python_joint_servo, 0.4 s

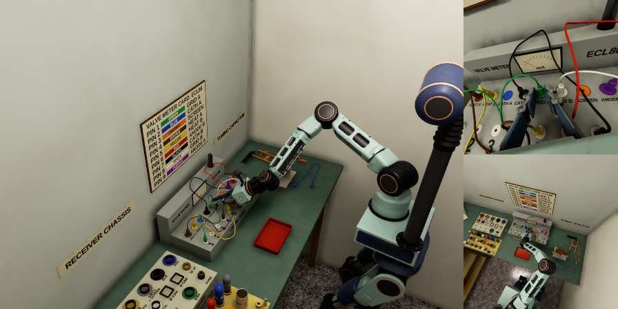R joints 20 68 55 107 -150 44 111, 681 242 98, 77 26 -59, 31 -95 -1, 23. Torso joints 379. Base. Camera -104 1265 1226, 47 -68 -56, -83 -56 0
arm.servo_j([0.351, 1.179, 0.956, 1.869, -2.611, 0.767, 1.940])
arm.gripper.move(0.023)
torso.move(0.379)
base.move(0.000, 0.000, 0.000)

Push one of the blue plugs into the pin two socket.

arm.servo_j([0.400, 0.981, 0.992, 1.968, -2.384, 0.684, 1.900])
